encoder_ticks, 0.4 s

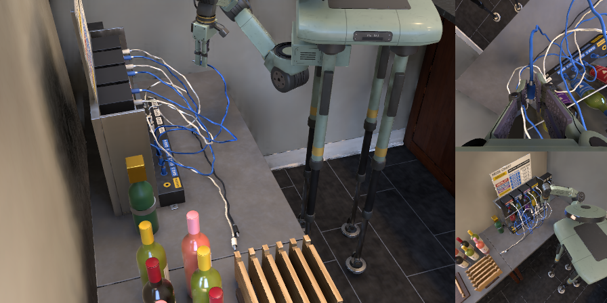R joints 47 117 -47 111 127 -112 101, 539 108 1110, 12 1 -99, 32 95 5, 14. Torso joints 580. Base. Camera 268 1638 1924, 10 -78 -62, -99 -10 -3
2587,3381,1519,3310,3499,769,3194,14,580,0,0,2048

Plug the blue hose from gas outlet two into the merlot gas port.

2556,3392,1525,3309,3505,787,3198,0,580,0,0,2048
